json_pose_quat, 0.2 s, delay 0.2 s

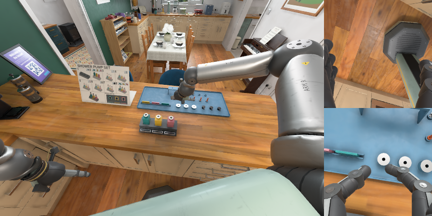R 647 -250 1070, 57 -11 -82, -12 -99 5, 21, tips 0 -20 145, 23 102 129, 0 19 146, -23 102 130. L 299 361 1039, 0 0 -100, 0 -100 0, 126, tips 0 76 145, 23 -74 147, 0 -74 147, -23 -74 147. Base. Camera 132 -16 1589, 65 -14 -75, -22 -98 0
{"right": {"position": [0.647, -0.250, 1.070], "rotation": [0.041, 0.952, -0.051, 0.299], "gripper": 0.021, "thumb": [0.000, -0.020, 0.145], "index": [0.023, 0.102, 0.129], "middle": [0.000, 0.019, 0.146], "ring": [-0.023, 0.102, 0.130]}, "left": {"position": [0.299, 0.361, 1.039], "rotation": [0.001, -1.000, 0.000, -0.001], "gripper": 0.126, "thumb": [0.000, 0.076, 0.145], "index": [0.023, -0.074, 0.147], "middle": [0.000, -0.074, 0.147], "ring": [-0.023, -0.074, 0.147]}, "base": [0.000, 0.000, 0.000]}

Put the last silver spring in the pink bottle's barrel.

{"right": {"position": [0.711, -0.340, 1.052], "rotation": [0.006, 0.950, 0.055, 0.308], "middle": [0.000, 0.018, 0.146], "ring": [-0.023, 0.103, 0.130]}}
